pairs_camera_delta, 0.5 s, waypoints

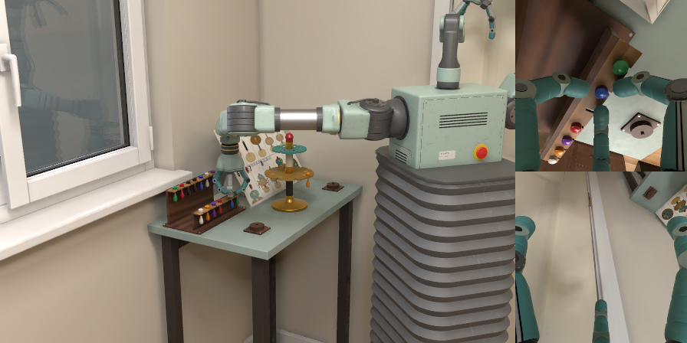R 649 -452 1926, -9 76 64, -84 -40 36, 142, tips 0 -82 147, 71 41 147, -71 41 147. L -88 80 2091, 2 96 28, 88 -15 46, 28, tips 0 22 133, 19 -11 132, -19 -11 132. Base. Camera 729, -2 -96 -28

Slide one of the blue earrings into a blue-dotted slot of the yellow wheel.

R: position x=-1 y=+0 z=-1 rotation rx=-0.2 ry=+0.0 rz=+0.1 | L: position x=+0 y=+6 z=+2 rotation rx=+0.2 ry=-0.1 rz=+0.2 grip=-8 thumb thumb_x=+0 thumb_y=-5 thumb_z=+0 index index_x=-3 index_y=+2 index_z=+0 middle middle_x=+4 middle_y=+2 middle_z=+0 | base forward=+0 left=+0 turn_left=+0.0
